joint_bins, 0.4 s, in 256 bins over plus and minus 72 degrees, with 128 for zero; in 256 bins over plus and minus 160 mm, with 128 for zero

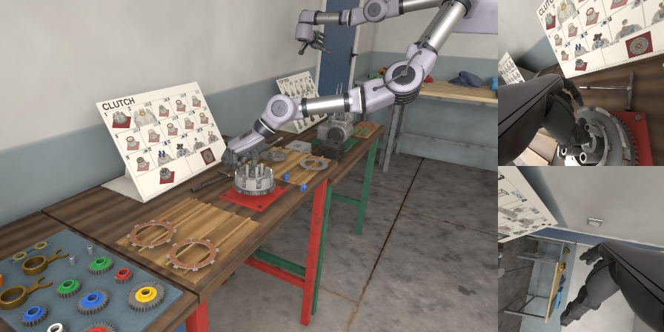R joints 71 -4 17 104 97 -152, 643 -365 338, -59 -67 -45, 68 -71 16, 96, tips 15 -12 123, 26 105 124, 5 106 125, -16 106 122, -40 102 103. L joints 12 36 59 19 -41 27, 491 646 72, 3 2 -100, -81 -58 -4, 12, tips 15 -27 108, 22 -65 109, 5 -43 74, -11 -40 65, -27 -38 59. Torso joints 599. Base. Camera -16 1408 492, 48 -78 -40, -84 -53 2

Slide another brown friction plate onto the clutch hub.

128 128 128 128 128 128 255 128 128 128 128 128 128 128 128 128 128 128 128 128 128 128 122 134 144 131 117 134 32 128 128 128 128 127 128 128 128 128 128 128 128 128 128 128 128 128 128 128
